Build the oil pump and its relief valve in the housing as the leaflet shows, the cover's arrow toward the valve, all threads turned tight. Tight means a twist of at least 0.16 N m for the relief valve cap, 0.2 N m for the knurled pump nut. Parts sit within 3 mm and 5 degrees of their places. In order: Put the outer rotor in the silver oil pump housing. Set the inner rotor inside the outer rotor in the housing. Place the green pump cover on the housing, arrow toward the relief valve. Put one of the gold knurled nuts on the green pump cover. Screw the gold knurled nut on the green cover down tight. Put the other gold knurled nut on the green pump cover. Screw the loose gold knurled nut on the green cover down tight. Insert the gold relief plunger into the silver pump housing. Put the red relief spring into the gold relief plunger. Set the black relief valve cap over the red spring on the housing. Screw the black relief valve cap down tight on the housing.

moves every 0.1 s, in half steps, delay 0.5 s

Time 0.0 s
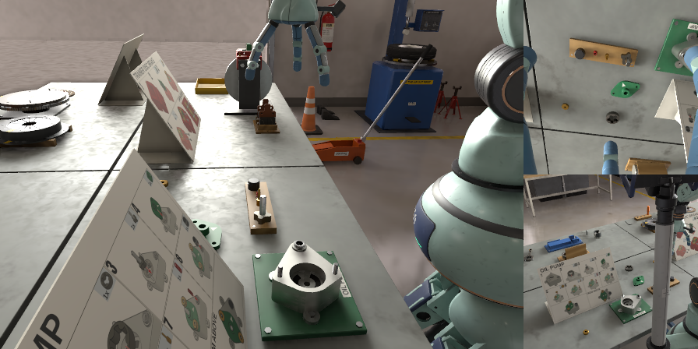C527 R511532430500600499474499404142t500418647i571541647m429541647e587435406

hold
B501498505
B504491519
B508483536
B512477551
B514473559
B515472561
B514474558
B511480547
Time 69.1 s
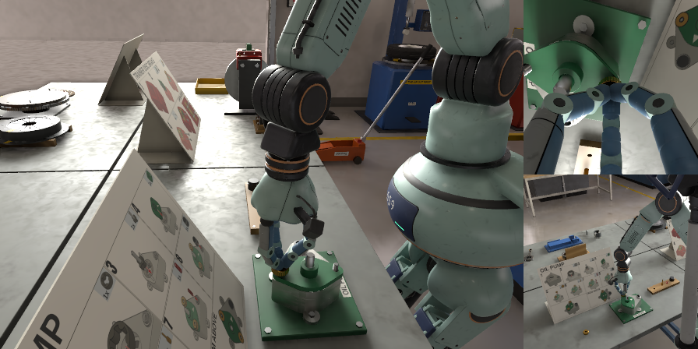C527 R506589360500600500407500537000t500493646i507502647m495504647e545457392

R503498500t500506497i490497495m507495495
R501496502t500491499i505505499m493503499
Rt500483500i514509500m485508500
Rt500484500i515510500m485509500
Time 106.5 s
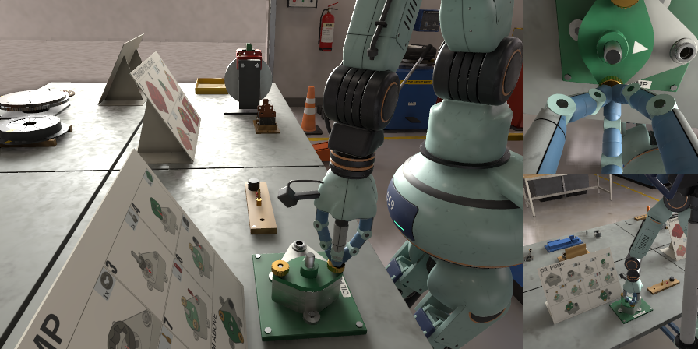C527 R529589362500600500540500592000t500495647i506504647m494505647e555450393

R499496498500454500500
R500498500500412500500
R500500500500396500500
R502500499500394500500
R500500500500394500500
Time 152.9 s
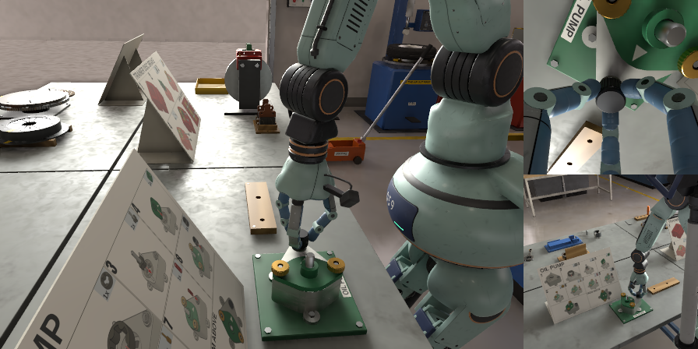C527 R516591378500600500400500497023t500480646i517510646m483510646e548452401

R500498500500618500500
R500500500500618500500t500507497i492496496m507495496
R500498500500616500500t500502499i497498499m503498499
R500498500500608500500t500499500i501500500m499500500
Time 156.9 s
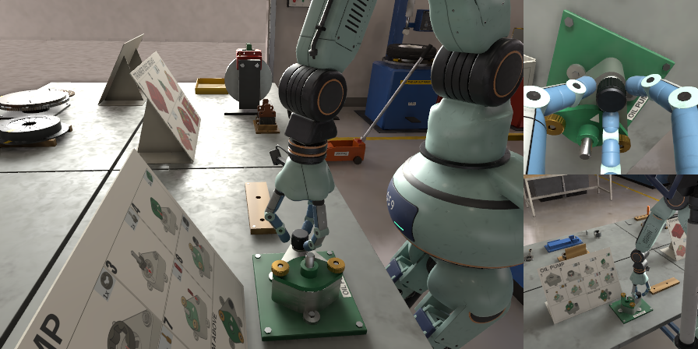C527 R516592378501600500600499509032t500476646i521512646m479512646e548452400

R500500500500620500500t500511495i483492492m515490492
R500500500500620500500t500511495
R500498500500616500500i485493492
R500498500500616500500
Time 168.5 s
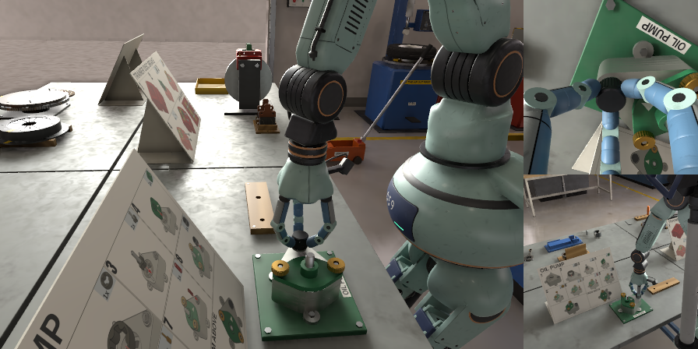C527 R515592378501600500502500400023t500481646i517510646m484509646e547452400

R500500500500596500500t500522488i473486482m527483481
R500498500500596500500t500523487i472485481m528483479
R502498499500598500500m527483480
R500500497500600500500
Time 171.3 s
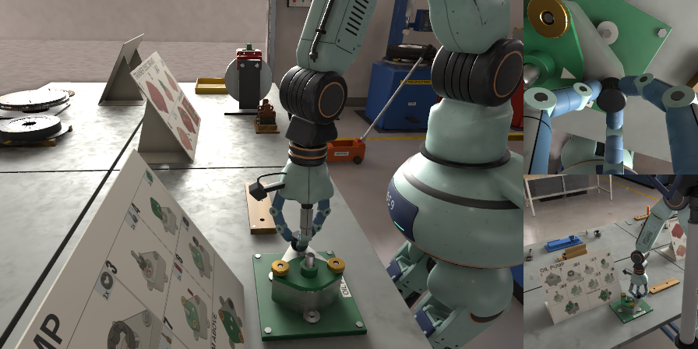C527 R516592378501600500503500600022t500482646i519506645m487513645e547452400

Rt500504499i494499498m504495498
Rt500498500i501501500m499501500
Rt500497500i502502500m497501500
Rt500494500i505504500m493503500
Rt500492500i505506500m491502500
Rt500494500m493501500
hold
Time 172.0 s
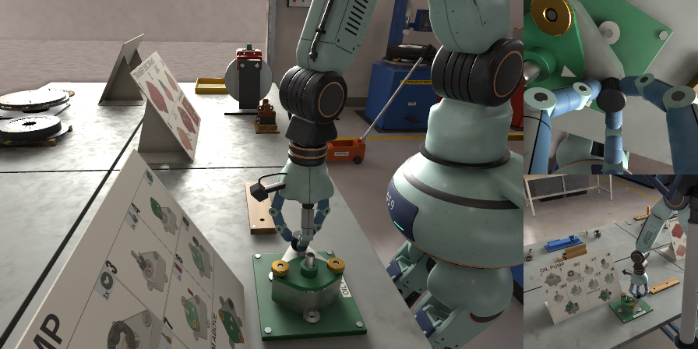C527 R516592378501600500497500600025t500480646i520508646m485513646e547452400

R500490500i500501501
R500464500m499499501
R500436500t500490501i508505501m491504501
R500418500t500489500i509506500m490505500
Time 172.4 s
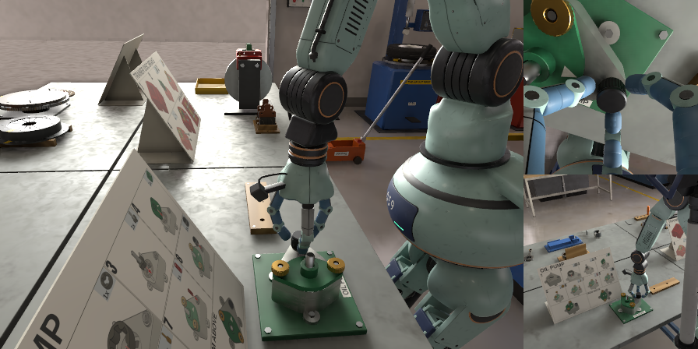C527 R516592378501600500497500600040t500472646i525513646m477515646e547452400

R500414500
R500426500t500497500
R500444500m499501500
R500470500
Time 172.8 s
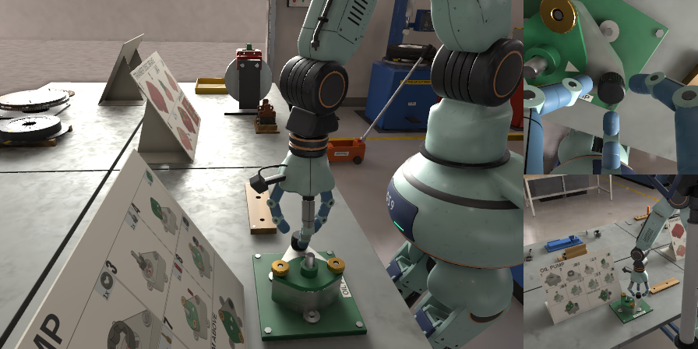C527 R516585378500600500497500600046t500469646i526515647m473515647e553448403

hold
hold
hold
hold
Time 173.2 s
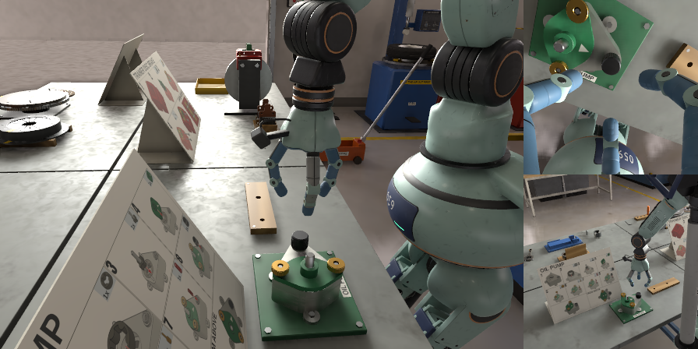C527 R516568378500600500497500600063t500461647i534520647m466520646e564441410

hold
hold
hold
hold
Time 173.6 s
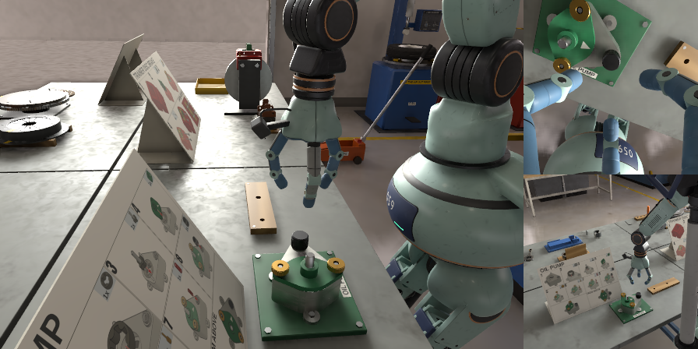C527 R516567378501600500497500600063t500461647i534520647m466520646e565441410

hold
hold
hold
hold
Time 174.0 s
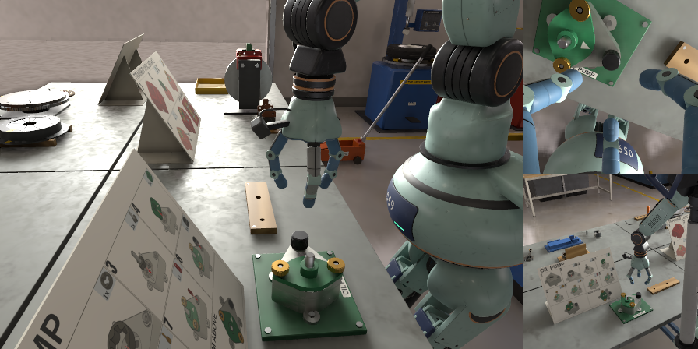C527 R516567378501600500497500600063t500461647i534520647m466520646e565441410

hold
hold
hold
hold
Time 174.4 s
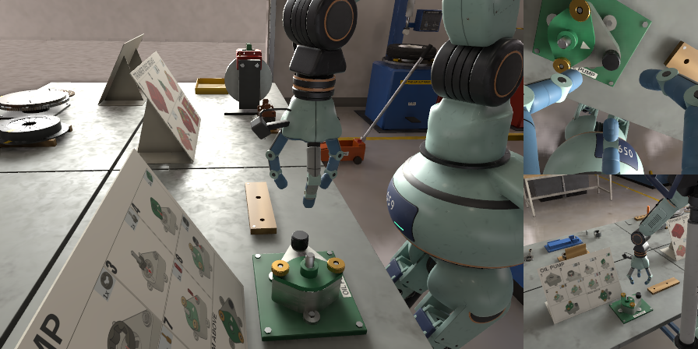C527 R516567378501600500497500600063t500461647i534520647m466520646e565441410

done
